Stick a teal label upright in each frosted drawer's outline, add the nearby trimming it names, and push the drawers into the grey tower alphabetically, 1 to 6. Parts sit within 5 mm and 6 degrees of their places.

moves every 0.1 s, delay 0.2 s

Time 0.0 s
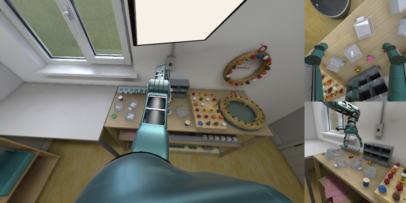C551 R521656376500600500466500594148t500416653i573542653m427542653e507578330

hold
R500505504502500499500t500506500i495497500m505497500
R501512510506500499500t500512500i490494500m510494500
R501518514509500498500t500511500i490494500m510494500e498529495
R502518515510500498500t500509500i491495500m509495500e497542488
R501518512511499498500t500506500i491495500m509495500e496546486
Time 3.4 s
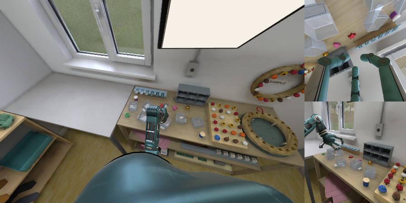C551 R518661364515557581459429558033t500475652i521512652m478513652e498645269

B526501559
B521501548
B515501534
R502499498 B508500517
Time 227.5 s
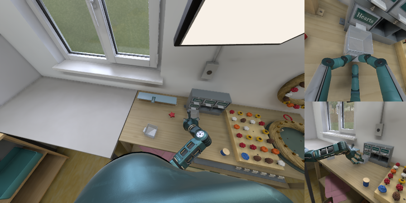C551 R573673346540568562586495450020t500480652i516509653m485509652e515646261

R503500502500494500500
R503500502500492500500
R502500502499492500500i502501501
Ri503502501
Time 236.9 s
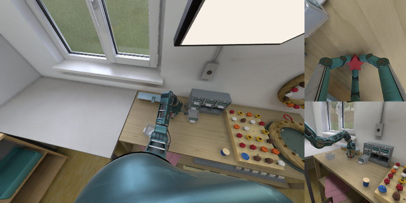C551 R540678363500600499403500476030t500479651i519511652m477513652e508632296

R500498500i488495495
R500491500i488495495
R502481499i488495495
R510473496501500500500i488495495
R521469492501499500500t500506498i488495495
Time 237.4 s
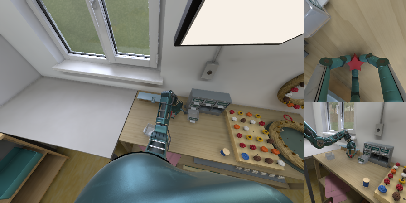C551 R541674363500600500403500476030t500479651i519511652m477513652e509632296

R534470487502497500500i488496495
R544474483503496500500i488496495
R550480480503496500500i488496495m515492493
R550486481503497499500i488496495
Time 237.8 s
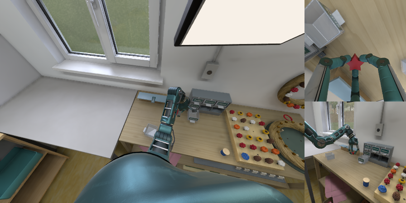C551 R554662358500600503404501472030t500479651i519511652m477513652e515631295

R547496485503497499500i488497495
R541504492502498499500i488497495
R528509507501499499500i487497495
R516511520i487497495
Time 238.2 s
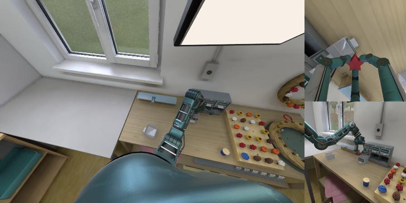C551 R574659352501600507405503468030t500479651i519511652m477513652e525630292

R507513523i487497495
R503513518i487497495
R501511511i487498495
R501508506i488498495
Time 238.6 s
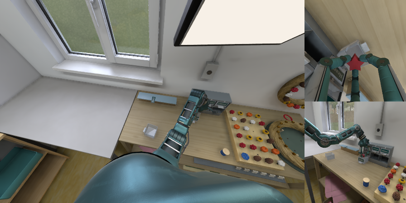C551 R578665360501600507405503468030t500479651i519511652m477513652e528625296

R501505503i488498495
Ri488498495
Ri488498495
Rt499506498i487498496
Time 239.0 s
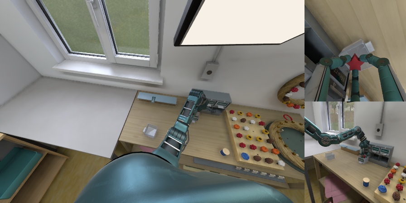C551 R579667362501600507405503468030t500479651i519511652m477513652e528625297

Rt500504498i491498497m512493495
Rt500502499i497500499m504498498
Rt500499500i500500499m499500500
Rt500499500i501501500
Rt500498500i502501500m499501500
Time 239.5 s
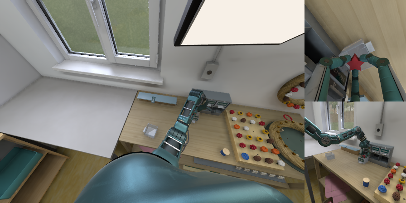C551 R579667362501600507405503468031t500478651i519511652m476514652e528625297

Rt500497500i502501500m499501500
Rt500496500i503502500m497501500
hold
Rt500497500i503502500m499500500
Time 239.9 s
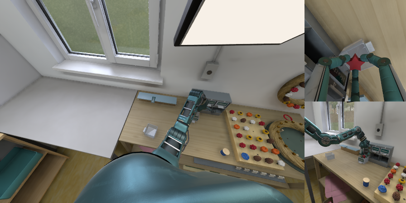C551 R579667362501600507405503468035t500476651i521512652m474515652e528625297

Rt500497501m501499500
Ri502501501
hold
hold
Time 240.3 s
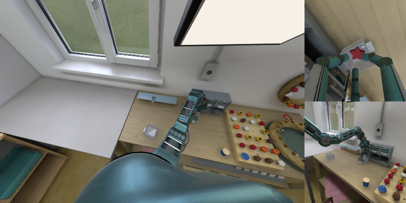C551 R579667362501600507405503468041t500472652i524514652m473516652e528625297

Ri501501500
hold
hold
Ri501501500
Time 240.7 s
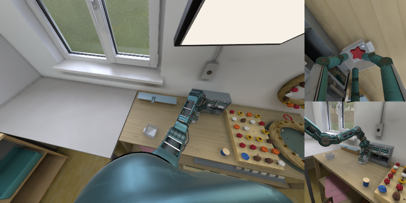C551 R579667362501600507405503468042t500471652i525514653m474515652e528625297

hold
hold
hold
hold
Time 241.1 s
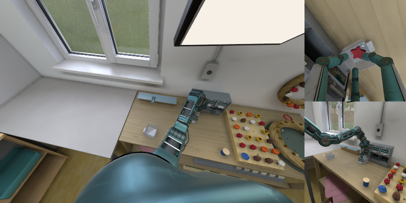C551 R579667362501600507405503468043t500471652i526515652m474515652e528625297

hold
R497493494502501500500t500505500i496498500m505497500
R495485489505503501500i491495500m509495500
R493483489511509501500t500505500m506497500
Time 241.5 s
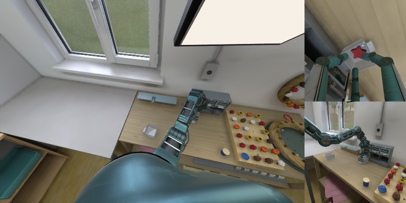C551 R579667362501600507405503468043t500471652i526515652m474515652e528625297

R491485492517515501500t500505500i496498500m505497500
R487490493521518502500t500505500i497498500m503498500
R484494493523518503500t500503499i496498499m504497499
R485499493522517503500t500506497i490494496m510494496
